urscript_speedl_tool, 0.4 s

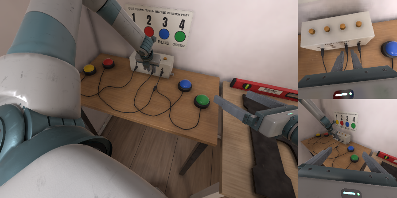R 289 360 309, -29 39 87, 96 12 26, 128. L 17 558 706, 15 88 45, 95 0 -33, 28. Base. Camera 641, 0 77 64, 100 0 0

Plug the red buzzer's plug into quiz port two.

speedl(in_tool([0.000, 0.000, 0.000, 0.00, 0.00, 0.00]), a=5) # right
rq_move(0) # right
speedl(in_tool([-0.152, 0.067, -0.059, 0.00, 0.00, 0.00]), a=5) # left
rq_move(200) # left
set_base([0.000, 0.000, 0.000])
